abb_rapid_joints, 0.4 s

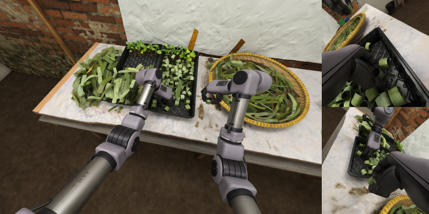R joints 45 -3 84 32 -108 -48, 616 -149 162, 0 0 -100, 42 91 0, 23, tips 14 27 124, 22 64 125, 5 66 125, -12 42 59, -27 39 54. L joints 52 -9 46 30 -90 -76, 636 73 31, -1 0 -100, -8 100 0, 23, tips 15 -27 124, 22 -65 125, 5 -65 125, -12 -42 59, -28 -39 54. Torso joints 335. Base. Head 11 60. Camera 225 13 711, 49 10 -87, 20 -98 0
T_ROB_R: MoveAbsJ [45.0,-3.4,83.8,31.7,-107.7,-47.5], vmax, fine, tool0;
T_ROB_R: g_MoveTo 23.4;
T_ROB_R: Set_thumb [14.3,26.8,123.8];
T_ROB_R: Set_index [22.0,64.4,125.5];
T_ROB_R: Set_middle [5.0,65.9,125.0];
T_ROB_R: Set_ring [-11.6,41.9,58.5];
T_ROB_R: Set_little [-27.4,38.6,54.0];
T_ROB_L: MoveAbsJ [51.8,-9.4,45.8,30.2,-90.0,-76.4], vmax, fine, tool0;
T_ROB_L: g_MoveTo 23.0;
T_ROB_L: Set_thumb [14.7,-27.1,124.2];
T_ROB_L: Set_index [22.1,-65.1,125.1];
T_ROB_L: Set_middle [5.0,-65.1,125.1];
T_ROB_L: Set_ring [-11.6,-42.0,58.6];
T_ROB_L: Set_little [-27.5,-39.3,53.9];
Set_torso [334.5];
Set_base [0.0,0.0,0.0];
Set_head [11.4,60.2];

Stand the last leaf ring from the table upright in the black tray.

T_ROB_R: MoveAbsJ [45.1,-3.4,83.7,31.7,-107.7,-47.5], vmax, fine, tool0;
T_ROB_R: g_MoveTo 8.5;
T_ROB_R: Set_thumb [14.4,31.6,122.9];
T_ROB_R: Set_index [22.2,61.8,124.8];
T_ROB_R: Set_middle [5.0,63.6,123.9];
T_ROB_R: Set_ring [-11.6,42.0,58.4];
T_ROB_R: Set_little [-27.1,38.7,54.8];
T_ROB_L: MoveAbsJ [51.8,-9.3,44.4,30.2,-88.7,-77.2], vmax, fine, tool0;
T_ROB_L: g_MoveTo 8.2;
T_ROB_L: Set_thumb [14.9,-32.2,123.3];
T_ROB_L: Set_index [22.2,-62.4,124.3];
T_ROB_L: Set_middle [5.0,-63.0,124.2];
T_ROB_L: Set_ring [-11.5,-42.1,58.5];
T_ROB_L: Set_little [-27.5,-38.8,54.6];
Set_base [0.0,-0.1,0.0];
